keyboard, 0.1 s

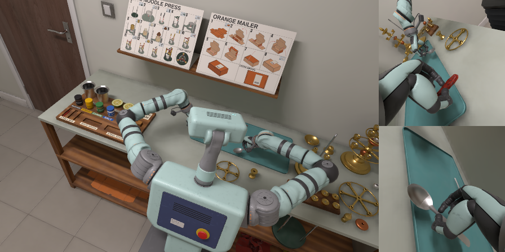R 401 1010 870, 1 100 0, -32 1 95, 0, tips 15 28 91, 16 45 92, 5 37 55. L 109 948 941, 0 100 0, -93 0 36, 3, tips 15 -27 91, 15 -47 92, 5 -38 54. Base. Camera 1056, 7 70 71, 100 -9 0

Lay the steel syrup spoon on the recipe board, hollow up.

R> a7 r3 s5 e7 L> x3
